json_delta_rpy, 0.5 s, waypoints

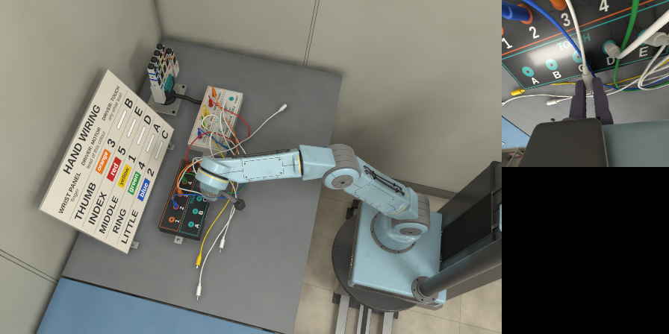R 680 140 69, 14 -1 -99, -8 -100 0, 10. Base. Camera 468 594 1296, 9 -43 -90, -97 -23 1

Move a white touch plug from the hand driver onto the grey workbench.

{"arm": {"position": {"x": -52.1, "y": 37.9, "z": 81.0}, "rotation": {"roll": 0.2, "pitch": -0.2, "yaw": -29.3}, "grip": 0.00}}
